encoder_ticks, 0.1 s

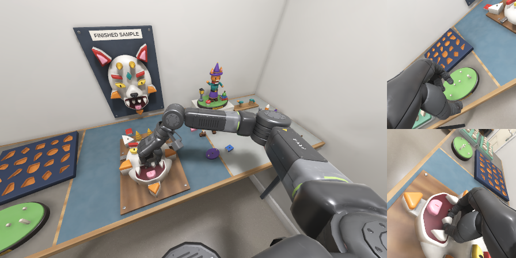R joints 78 30 -80 98 94 -60 -27, 430 8 82, 0 1 -100, 0 100 1, 3, tips 15 34 124, 16 60 125, 6 45 63, -10 42 56, -22 41 51. L joints 86 118 -65 137 93 -67 23, 273 419 224, 0 0 -100, -100 0 0, 24, tips 15 -20 124, 15 -74 125, 6 -44 74, -10 -40 66, -21 -39 59. Torso joints 293. Base. Camera 89 -27 549, 69 -27 -68, -35 -94 2
2931,2388,1134,3162,3114,1369,1740,3,15,34,124,16,60,125,6,45,63,-10,42,56,-22,41,51,3028,3388,1312,3602,3106,1287,2306,24,15,-20,124,15,-74,125,6,-44,74,-10,-40,66,-21,-39,59,293,0,0,2048

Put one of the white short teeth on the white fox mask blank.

2931,2389,1135,3161,3116,1368,1738,4,15,33,124,16,61,125,6,45,63,-11,42,57,-21,41,51,3028,3387,1313,3602,3106,1286,2306,24,15,-19,124,16,-74,125,6,-44,75,-10,-40,65,-21,-39,59,293,0,0,2048
